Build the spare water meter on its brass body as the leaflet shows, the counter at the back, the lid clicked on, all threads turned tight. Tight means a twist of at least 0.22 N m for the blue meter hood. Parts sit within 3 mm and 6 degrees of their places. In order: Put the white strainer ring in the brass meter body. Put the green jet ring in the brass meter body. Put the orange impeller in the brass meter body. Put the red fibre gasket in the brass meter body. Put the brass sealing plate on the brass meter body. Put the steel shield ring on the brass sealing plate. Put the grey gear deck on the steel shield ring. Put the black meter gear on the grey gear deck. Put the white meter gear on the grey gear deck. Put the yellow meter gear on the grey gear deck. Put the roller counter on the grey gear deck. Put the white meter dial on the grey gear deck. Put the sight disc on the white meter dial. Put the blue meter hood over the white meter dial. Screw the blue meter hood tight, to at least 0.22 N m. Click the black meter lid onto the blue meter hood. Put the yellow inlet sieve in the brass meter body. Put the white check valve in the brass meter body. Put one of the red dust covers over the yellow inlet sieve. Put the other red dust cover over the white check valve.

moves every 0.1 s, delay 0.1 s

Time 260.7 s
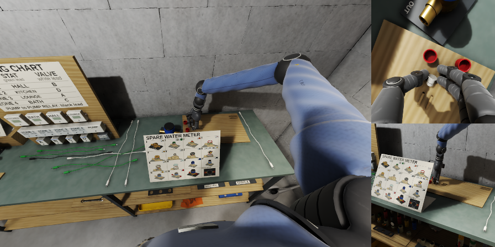C547 R508699429484599498460495591018t500479676i515518677m485520678e601560378 E484546

R499496499
R499492499
R500487498
R500488498
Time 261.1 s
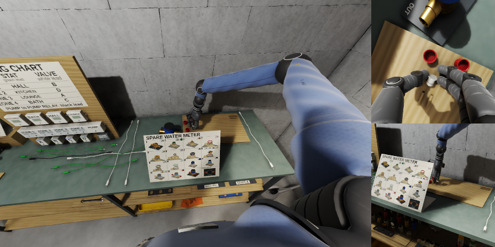C547 R508696429484599499460495591018t500479676i515519677m485520678e602559377 E484546

R499493499
hold
hold
hold
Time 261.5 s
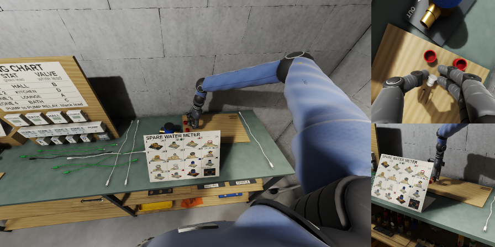C547 R508695429484599499460495591018t500479676i515519677m485520678e602558377 E484546

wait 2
R501498499
hold
R500498499
hold
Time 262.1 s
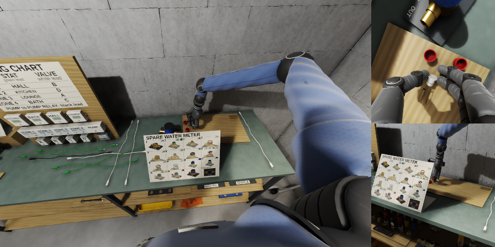C547 R509695429484599499460495591018t500479676i515519677m485520678e603558377 E484546

hold
R497493497501495499500e495495502
R496488495502489499500e495490502
R494486494503482499500e494488504
R494489493504476499500e491486503
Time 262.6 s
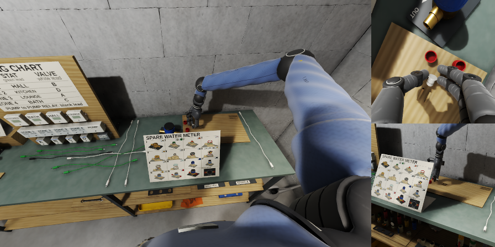C547 R508693428485599499450494586018t500479676i515519677m485520678e601554378 E484546

R493492492505469499500
R493492492505465499500
R493495491505463498500
R494496491505462498500e487486504
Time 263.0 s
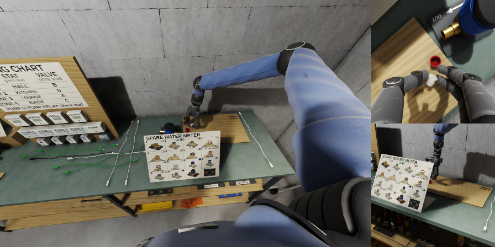C547 R505690425487599499416489554018t500479676i515519677m485520678e598548379 E484546

R493497491505462498500e484485505
R494498491504462498500e491496503
R493498492504462499500e495503502
R494502490504462498500
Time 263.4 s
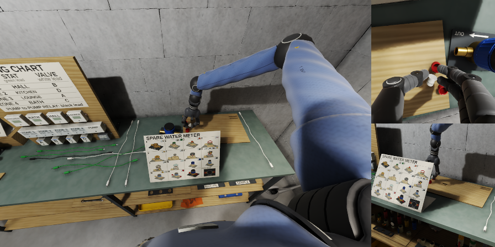C547 R503688422489599499401489499018t500479676i515519677m485520678e594544380 E484546

R493499492504463498500e493503503
R493501491504462498500e493506503
R495502491504462499500e493500502
R494502491504462499500e493502502
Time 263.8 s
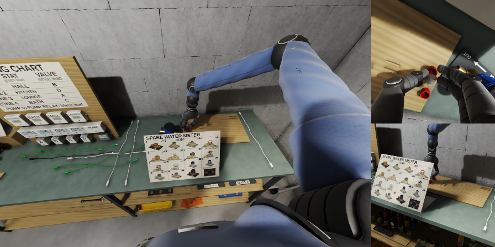C547 R500690419492600500417493445018t500479676i515519677m485520678e590545381 E484546

R494502491503462498500e494507502
R493502491503462498500e489502504
R492504490503462498500e487502504
R493504491503463498500e491506503
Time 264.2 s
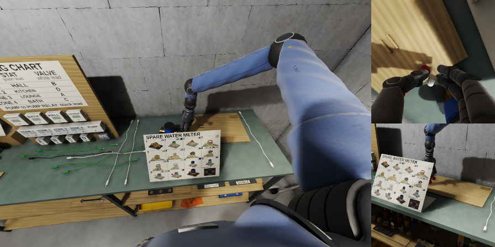C547 R498692415494600500459497409018t500479676i515519677m485520678e586545382 E484546

R494508489502465498500e491508503
R493505491502468499500e488503503
R494507491502475499500e493508502
R495508491501483499500e498516501
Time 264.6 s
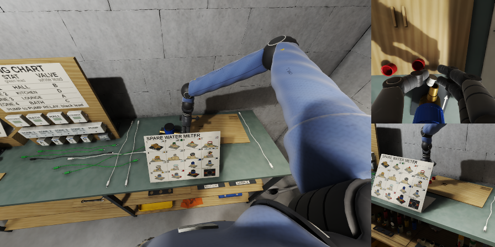C547 R495695412496600500508501400018t500479676i515519677m485520678e583547384 E484546

R497502495501491499500e502514500
R499501498500497500500e500509500
hold
R499497500500500500500
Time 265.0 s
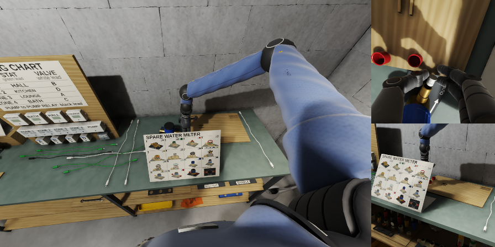C547 R495696410497600500519501402018t500479676i515519677m485520678e584549383 E484546

hold
R497499499
R495501500
R494502500
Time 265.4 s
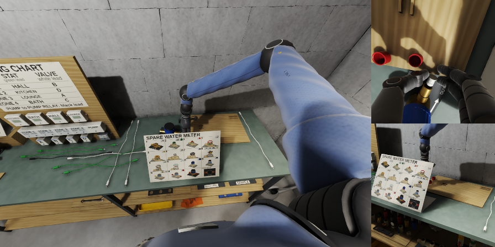C547 R494697410497600500520501402018t500479676i515519677m485520678e582550384 E484546

R494501500
R494500499
R493499499
R489499500
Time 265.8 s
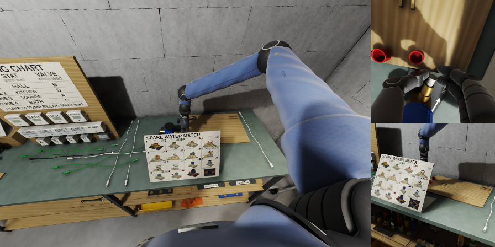C547 R492698411497600500519501402018t500479676i515519677m485520678e580551384 E484546

R485498501
R487498501
R491498500
hold
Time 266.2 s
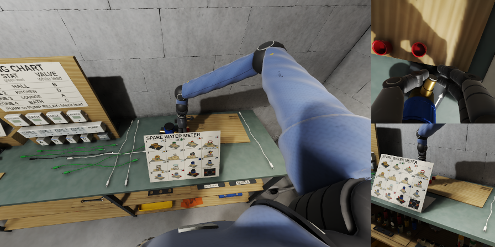C547 R487698412497600500519501402019t500479676i515519677m485521678e576551385 E484546

hold
R499499499
hold
Rt500501500
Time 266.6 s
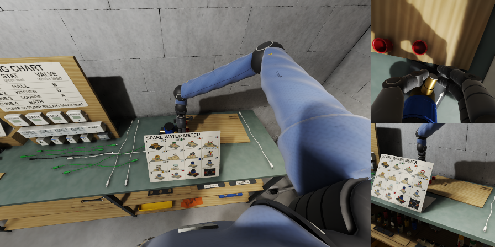C547 R486698412497600500519501402019t500478677i515519677m485521678e576551385 E484546

Rt500501500m500499500
Rt500499500i500501500m500501500
Rt500498500i500503500m500502500
Rt500497500m500503500
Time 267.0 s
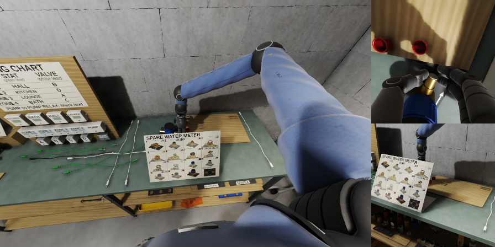C547 R486698412497600500519501402021t500477677i515519677m485522679e576551385 E484546

Rt500498500m500502500
hold
Ri500502501
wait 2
R499483499i500501500
R500470499500502500500t500496500i500504500m500503500
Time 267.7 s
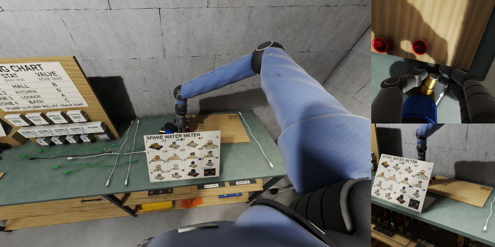C547 R486696412497600500519501402026t500475677i515523678m485524679e576550385 E484546

R503474499500509500500t500495500i500506500m500505500e507488498
R506487500500516499500i500505500
R507493501500522499500
R508495502499526499500
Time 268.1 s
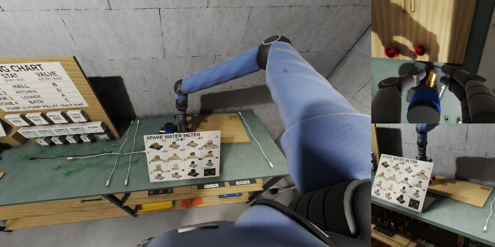C547 R489688412497600501498501400036t500470677i515528678m485529679e580547384 E484546

R508496502499529499500
R508496501500530499500
R508495501500532498500
R508495501500534498500e503506499
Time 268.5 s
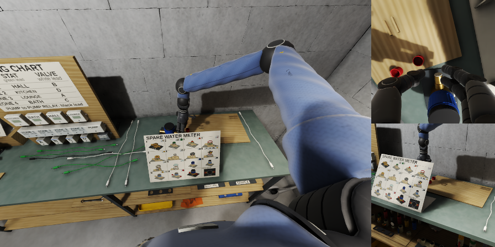C547 R492687413499600501455501411036t500470677i515529678m485529679e584551383 E484546

R507496502501536499500
R507496503501537499500
R506497502501538499500
R505497502501539499500e500507501
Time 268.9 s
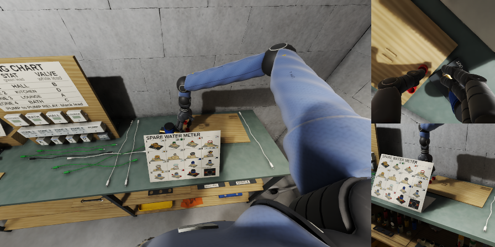C547 R495686415502600502419502442036t500470677i515529678m485529679e586552383 E484546

R504498502502538498500
R503498503502538499500
R502500502502538499500
R502500503502539499500e496511501
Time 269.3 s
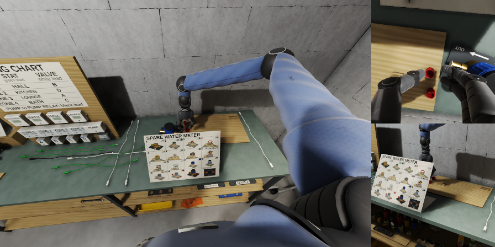C547 R497686417505600503400505502036t500470677i515529678m485529679e587558383 E484546

R501501503503539499500
R500502504504538499500e492501502
R500503504503537499500e489497503
R499504504503534500500e492501502
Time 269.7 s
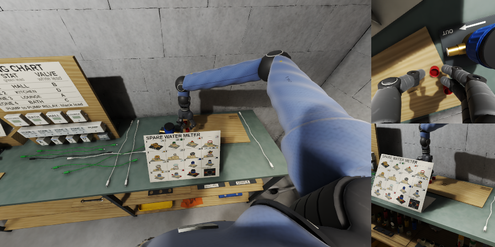C547 R498687419508600503417505556036t500470677i515529678m485529679e583558383 E484546

R499506503503528500500
R500505504503520500500
R500503502501511500500
hold
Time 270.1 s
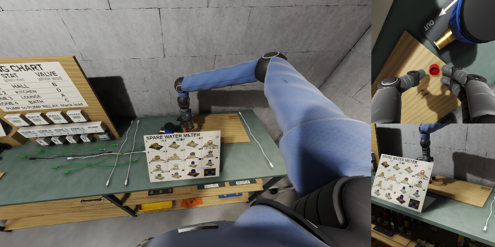C547 R498690420509600504439503579036t500470677i515529678m485529679e582561384 E484546

hold
hold
R498505499
R498512500
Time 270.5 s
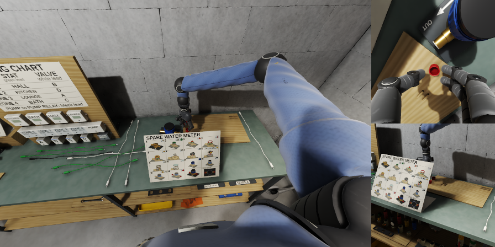C547 R498691421509600503439503579036t500470677i515529678m485529679e582561384 E484546

R498516500
R499516500
R499512498
R499507498
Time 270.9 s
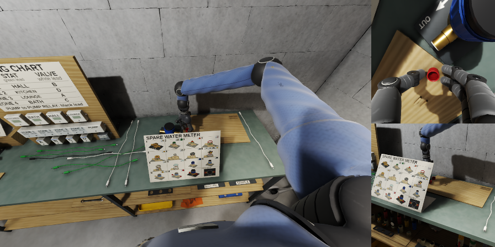C547 R498698421509599503439503579036t500470677i515529678m485529679e580566384 E484546

R499501499501500500500
hold
hold
Rt500505500i500496500m500495500
Rt500506500i500495500m500494500
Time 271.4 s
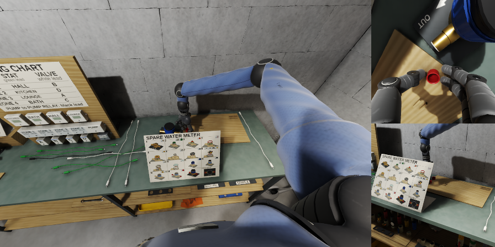C547 R497699421509599504439503579036t500470677i515529678m485529679e580566384 E484546

Rt500506500i500495500m500494500
Rt500506500i500495500m500494500
Rt500500499i500495500m500499499
Rt500502499i500499500m500497499
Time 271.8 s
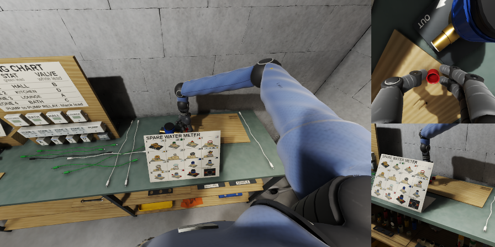C547 R497699421509599504439503579025t500476677i515522678m485524679e580566384 E484546

Rt500504498i500500499m500495498
hold
Rt500504499
R499496499
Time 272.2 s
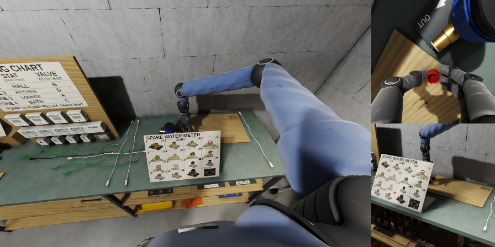C547 R498699421509599504439503579024t500476676i515521677m485524679e580566384 E484546

R499493499
R499488499e499492501
R500485498
R499488498
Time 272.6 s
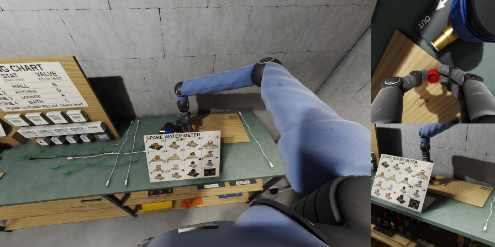C547 R497695421509599504439503579024t500476676i515521677m485524679e581563384 E484546

hold
R499498500
hold
hold
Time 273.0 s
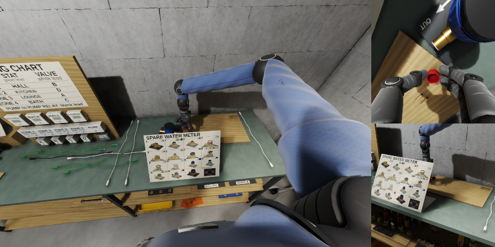C547 R497694421509599504439503579024t500476676i515521677m485524679e581562384 E484546

hold
R503497498498501509500
R506497499496502519500e554510484
R511498500494503526500e568510477
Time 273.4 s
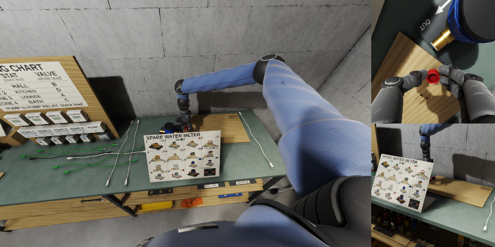C547 R498693421501600502439499580024t500476676i515521677m485524679e593564381 E484546

R509498500493504530500e570517471
R508498500492504532500e569528465
R507499500492504534500e563531463
R507501500491504535500
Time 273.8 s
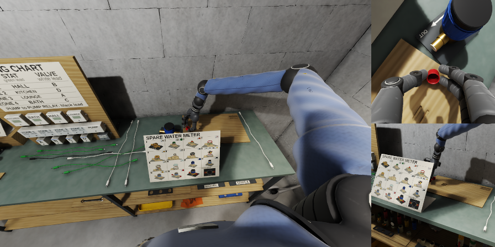C547 R499693421460592492447484584024t500476676i515521677m485524679e618573368 E484546

R507501500491504535500
R507502501491503534500
R506503500491503532500
R505504499491503530500
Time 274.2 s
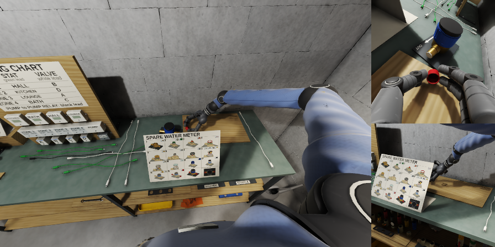C547 R500693421426566485460475588024t500476676i515522677m485524679e630584359 E484546

R506505499491502528500
R505507499494501521500
R503509498497501511500e493524494
R500509498e493512499
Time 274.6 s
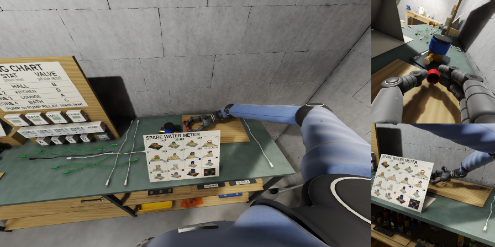C547 R502695421407531481472473592024t500476676i515522677m485524679e631602351 E484546

R499507498e494508500
R500505498e496507500
Re497504501
hold
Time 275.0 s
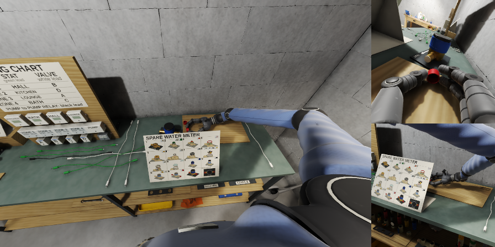C547 R502698421406530481473473593024t500477676i515522677m485524679e630604351 E484546

hold
Rt500501500m500498499
Rt500499500m500499500
Rt500498500i500502500m500501500
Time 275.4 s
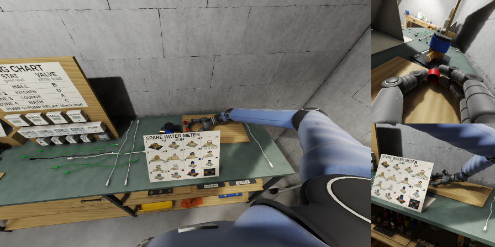C547 R502698421406530481473473593024t500476677i515522677m485525679e630604351 E484546

Rt500497500i500503500m500503500
Rt500496500i500505500m500504500
Rt500495500i500505500m500505500
Ri500504501m500503500
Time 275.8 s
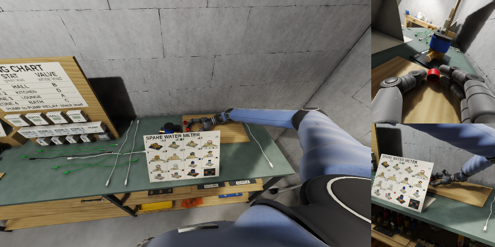C547 R502699421406530481473474593032t500472677i515525677m485528679e630604351 E484546

Ri500503501
hold
Rm500499499
R498497499501500496500i500501500
R497495499503500487500
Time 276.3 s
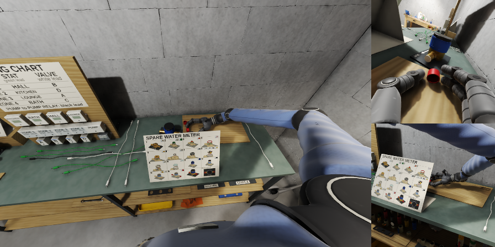C547 R502699421407530481473474593037t500469677i515529678m485529678e630603351 E484546

R495493499504500478500
R494492498505500472500
R494492497506500469500
R494492497506499468500
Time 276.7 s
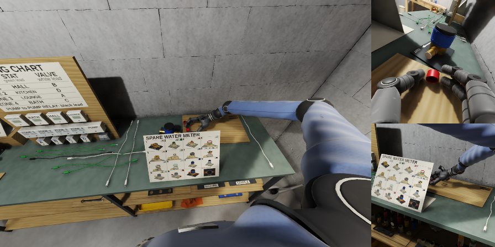C547 R501697421421559485466478591037t500469677i515529678m485529678e630588357 E484546

R493492498506499467500
R492492498506499467500
R492493498506499467500e450469535
R492494497506500467500e437470538
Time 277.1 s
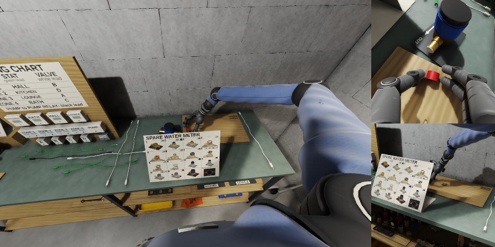C547 R499696421456589491457487589037t500469677i515529678m485529678e616575369 E484546

R492494497506500469500
R492495497505500473500
R495497498503500480500
R497497499502500489500
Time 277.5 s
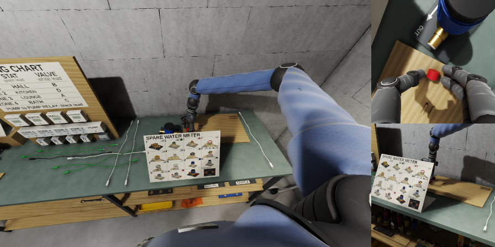C547 R499695420494600499454498589037t500469677i515529678m485529678e593566380 E484546

hold
hold
hold
hold
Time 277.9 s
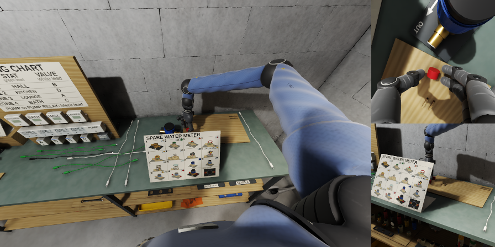C547 R499694420500600500454500589037t500469677i515529678m485529678e590566381 E484546

R498499498
R498499498
hold
hold
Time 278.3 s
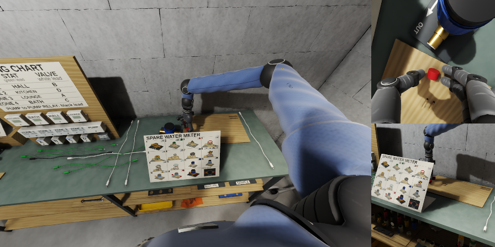C547 R498694420500600500454500589037t500469677i515529678m485529678e590566381 E484546

R499499499
hold
R498500499
R497502499500502500500
R497505499
R498507498
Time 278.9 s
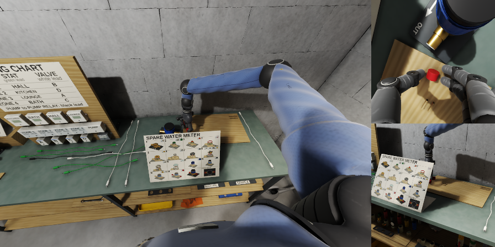C547 R498696421500600500456500590037t500469677i515529678m485529678e588567382 E484546

R499506498
R499504498
R499501499
hold
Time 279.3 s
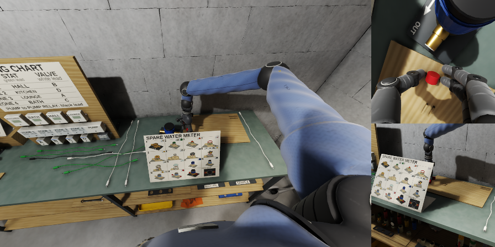C547 R497699420500600500456500590037t500469677i515529678m485529678e588569381 E484546

hold
Rt500505500i500495500m500492500
Rm500490500
Rt500505500i500495500m500495500
Rt500505500i500495500m500496500
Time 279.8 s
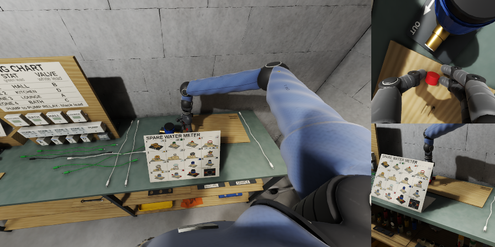C547 R497699420500600500456500590029t500473677i515525678m485523678e588569382 E484546

Rt500500499i500495500m500501500
Rt500503499i500499499m500496499
Rt500505498i500498499m500494498
Rt500508497i500497498m500492497
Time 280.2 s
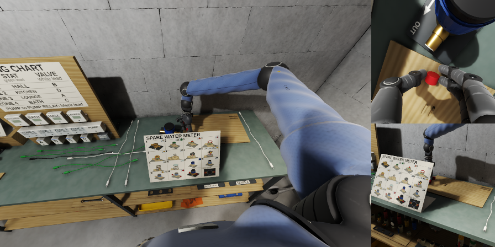C547 R497699420500600500456500590025t500474676i515521678m485523678e588569382 E484546

Rt500507498
Rt500507498m500492497
Rm500491498
R499496499
